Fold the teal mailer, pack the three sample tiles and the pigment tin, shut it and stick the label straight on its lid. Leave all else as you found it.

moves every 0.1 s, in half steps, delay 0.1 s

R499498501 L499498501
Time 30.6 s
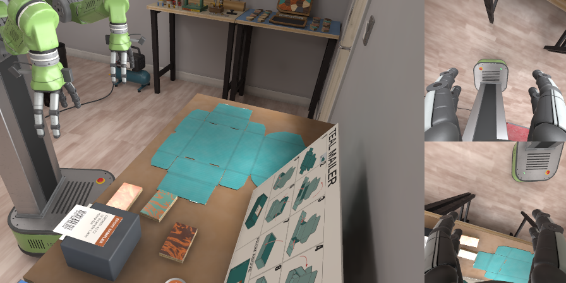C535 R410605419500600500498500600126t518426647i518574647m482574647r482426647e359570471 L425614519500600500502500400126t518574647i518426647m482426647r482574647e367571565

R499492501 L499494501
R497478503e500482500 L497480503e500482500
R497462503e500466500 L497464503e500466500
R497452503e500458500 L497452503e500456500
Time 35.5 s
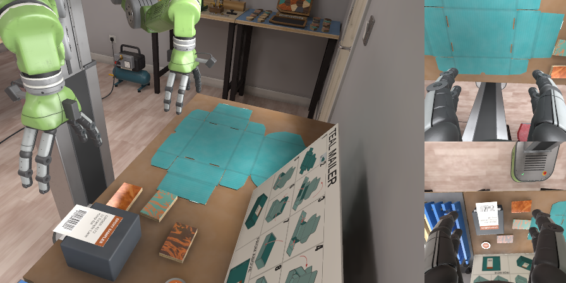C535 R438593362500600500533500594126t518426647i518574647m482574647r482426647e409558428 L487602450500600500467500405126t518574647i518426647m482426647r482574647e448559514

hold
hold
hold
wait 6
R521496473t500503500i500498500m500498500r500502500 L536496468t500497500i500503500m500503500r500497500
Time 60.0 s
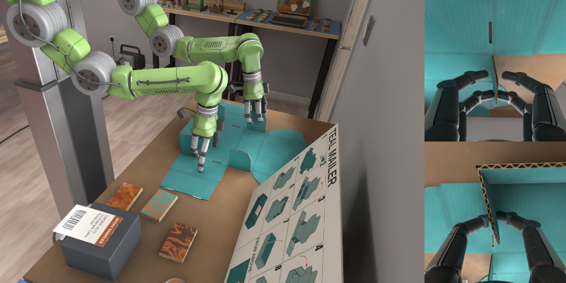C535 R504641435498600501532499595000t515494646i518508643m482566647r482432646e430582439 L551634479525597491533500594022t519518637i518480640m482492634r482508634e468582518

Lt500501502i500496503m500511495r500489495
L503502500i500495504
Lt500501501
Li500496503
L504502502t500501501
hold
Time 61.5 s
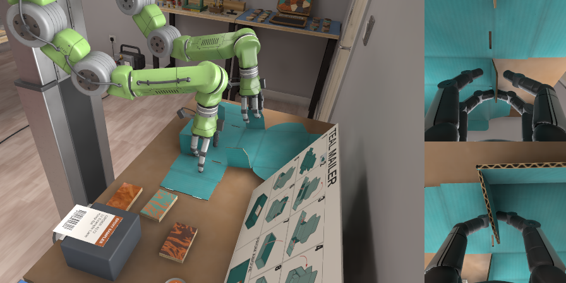C535 R504641435498600501532499595000t515494646i518508643m482566647r482432646e430582439 L547631481524597491533500594034t519521641i518471647m482493636r482507635e465583520

R494526500500502506500 L444504518504500510500
L445514517504500513500
L448520517505498514500
Rt504502499m500499499r500503500 L452526516506498516500
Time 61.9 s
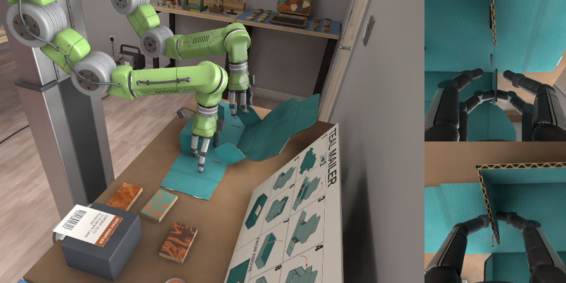C535 R504641435498600501532499595000t515494646i518508643m482566647r482432646e430582439 L536629484519598493533500594034t519521641i518471647m482493635r482507635e458585522

Rt507503498m500498499r500505501 L457530515506500516500
Rt508505496r500507501 L463532512506500516500
R492526500t508507496m500497499r500509502 L475530509505500512500
Rt507509496m500495501r500512503 L486524505
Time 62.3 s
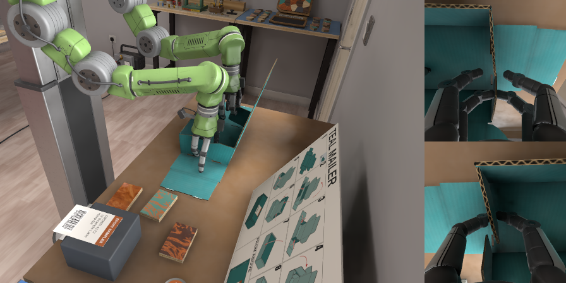C535 R505642435497600501532500595000t519493645i518507643m482567645r482432646e430582439 L527633487509600497532500595034t519521640i518471647m482493635r482507635e454586524

Rt503510497m500494503r500514504 L491516502501500504500
L496512501
Rt493503500m500497503r500502501
Rt491505499m500495503r500503502
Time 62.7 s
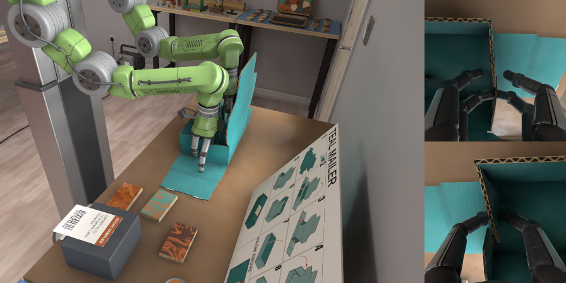C535 R505642435497600501533500595000t524494645i518508643m482568645r482433646e430582439 L525636488507600497533500595034t519521640i518471647m482493635r482507635e454586525

Rt491506498m500493504r500504502 L500506500
Rt492509496m500491504r500506503 L503500500503500506500
Rt492511495m500489504r500508503 L504494502502500509500
Rt492512493m500487503r500511503 L506496500
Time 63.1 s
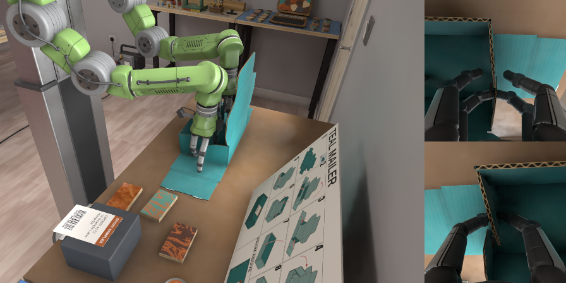C535 R504641435497600501533500594000t519493646i518508643m482568647r482432646e430582439 L525636488506600498533500595034t519521640i518471647m482493635r482507635e454586524

hold
Rt507503498m500499499r500505500
Rt509503498m500500498r500506500
R497526497t508504498r500507501 Lt500501506i500508499
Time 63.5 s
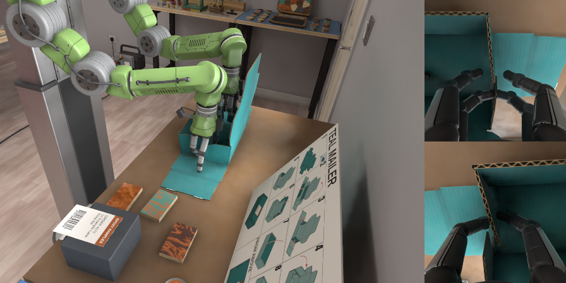C535 R504642435498600501533500594000t512495645i518508643m482568647r482431646e429582439 L525635488504600498533500595034t519521640i518471647m482493635r482507635e456585524

Rt508506497m500497499r500511502 Lt500490504i500514498
Rt508507498m500493502r500513504 L500502500t500487502i500516496
Rt508508498m500489503r500513504 Lt500481497i500515496
Lt500484496i500514496
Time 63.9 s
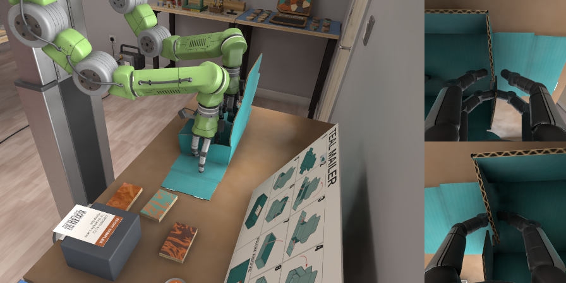C535 R505642435497600500533501594000t521494644i518508643m482569644r482433645e430582439 L525635488504600498533500595016t519513645i518482645m482493635r482507635e456585524

Li500512497
Rt493502499m500497502r500501500 Lt500489496i500512496
Rt491502499m500495504r500501501 Lt499485493i500513495
Rt491503498m500493504
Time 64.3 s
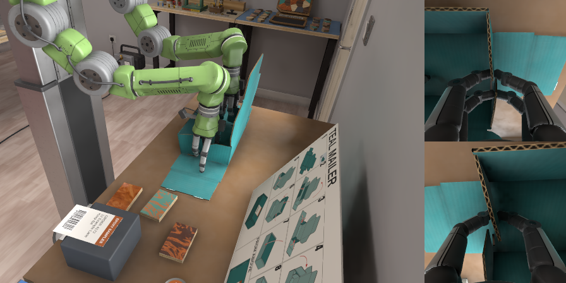C535 R505642435497600500533501594000t523495645i518509644m482568645r482434646e431582439 L525634488504600498533500595000t519503644i518489644m482493635r482507635e456585524

Rt492506497m500493504r500502502 Lt500494496
Rt495508496m500491504r500503502 Lt500492493
Rt499510497m500491503r500504502 Lt501490492
Lt500487491
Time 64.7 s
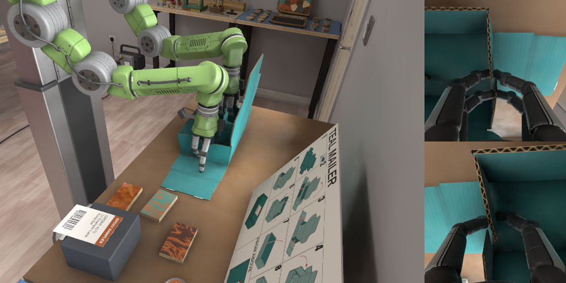C535 R505641435498600501533499594000t512493645i518506643m482567647r482433647e430582439 L525634488503600498533501595000t518502643i518488644m482493635r482507635e456585524

Lt500484490
Rt508502499m500499498r500502500 Lt500484490
R487524501t507479502i500493488m500499499r500504500 L500506500
R487510501t505461501m500493499r500509500 L500508500
